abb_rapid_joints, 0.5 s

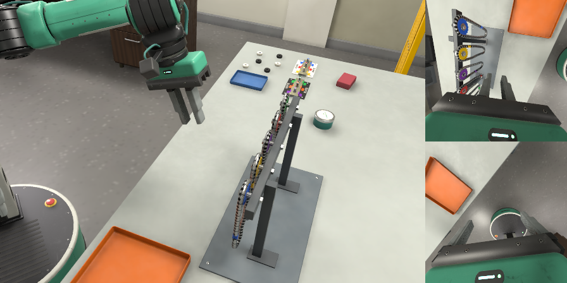R joints 104 2 -87 68 -78 98 -113, 625 84 223, 0 0 -100, 0 -100 0, 110. L joints 123 65 -103 93 86 -97 -28, 612 496 277, 27 21 -94, -75 -57 -34, 22. Torso joints 516. Camera 1124 217 704, -64 42 -64, 51 86 5
T_ROB_R: MoveAbsJ [104.3,2.3,-87.2,67.7,-78.1,98.4,-113.3], vmax, fine, tool0;
T_ROB_R: g_MoveTo 110.0;
T_ROB_L: MoveAbsJ [122.5,65.0,-103.3,93.2,86.2,-96.7,-27.7], vmax, fine, tool0;
T_ROB_L: g_MoveTo 22.0;
Set_torso [515.8];

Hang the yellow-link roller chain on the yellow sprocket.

Stop;
